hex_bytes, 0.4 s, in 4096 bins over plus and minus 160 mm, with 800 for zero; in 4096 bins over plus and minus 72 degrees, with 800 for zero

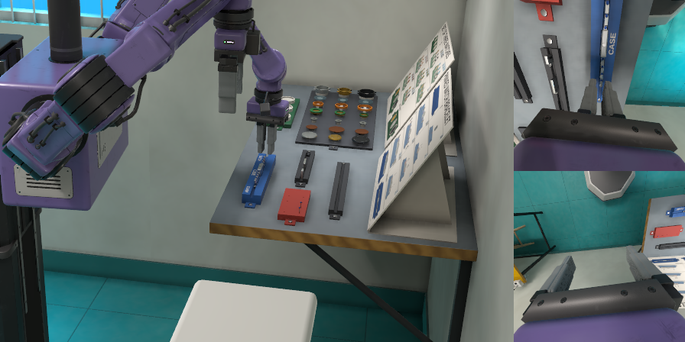R -28 476 1396, 0 100 0, 8 0 100, 94. L 51 803 1965, 0 100 0, -96 0 28, 14. Base. Camera 868, 1 40 91, 100 -3 0

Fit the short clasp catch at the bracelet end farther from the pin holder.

80080080080080080000083D6A77E58007FECC1D95800800800
